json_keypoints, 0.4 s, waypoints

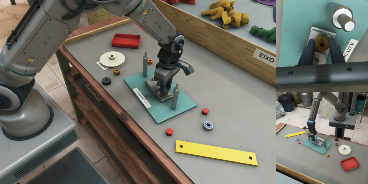R 524 -224 74, 1 -1 -100, -99 -11 -1, 28. Base. Camera 15 -579 661, 50 51 -70, 71 -70 0
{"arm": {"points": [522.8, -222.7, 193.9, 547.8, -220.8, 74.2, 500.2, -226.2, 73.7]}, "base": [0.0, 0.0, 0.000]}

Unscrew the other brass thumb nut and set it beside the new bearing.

{"arm": {"points": [522.7, -223.2, 196.9, 531.7, -216.7, 77.0, 515.8, -228.9, 76.8]}}
